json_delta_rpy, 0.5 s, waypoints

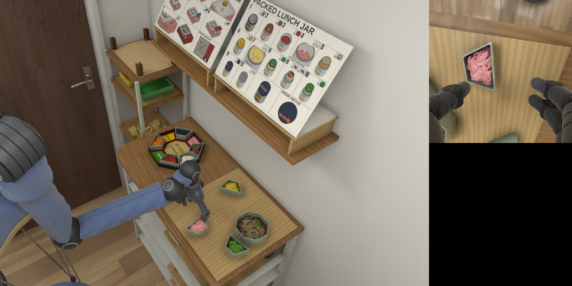R 540 -499 99, 9 -4 -100, 36 93 0, 95, tips 0 -60 177, 15 58 178, -15 58 178. Base. Camera -257 -967 1369, 65 32 -69, 48 -88 4

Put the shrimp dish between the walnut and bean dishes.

{"arm": {"position": {"x": -30.6, "y": -35.4, "z": -8.9}, "rotation": {"roll": -0.2, "pitch": 2.2, "yaw": 6.2}, "thumb": {"thumb_x": 0.0, "thumb_y": -0.3, "thumb_z": 0.0}, "index": {"index_x": 0.0, "index_y": 0.3, "index_z": 0.0}, "middle": {"middle_x": 0.0, "middle_y": 0.0, "middle_z": -0.3}}, "base": {"forward": 0.1, "left": 0.0, "turn_left": 0.0}}
